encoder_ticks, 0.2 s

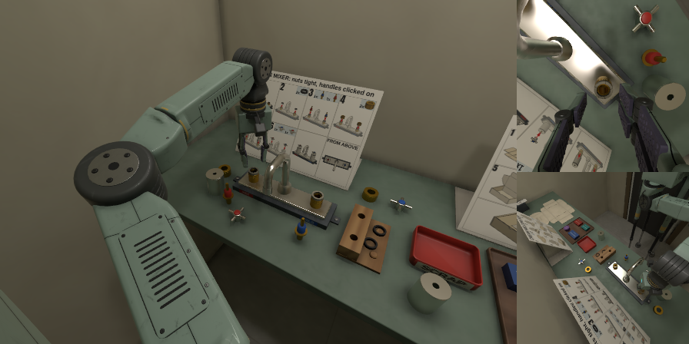R joints -76 104 83 77 77 100 132, 700 345 117, 0 0 -100, -70 71 0, 43. Torso joints 583. Base. Head 31 40. Camera 229 44 523, 66 40 -64, 52 -86 0
1186,3235,2994,2921,2928,3183,3554,43,583,0,0,2048,2402,2498

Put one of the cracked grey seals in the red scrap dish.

1184,3228,2998,2928,2933,3176,3552,43,583,0,0,2048,2402,2498
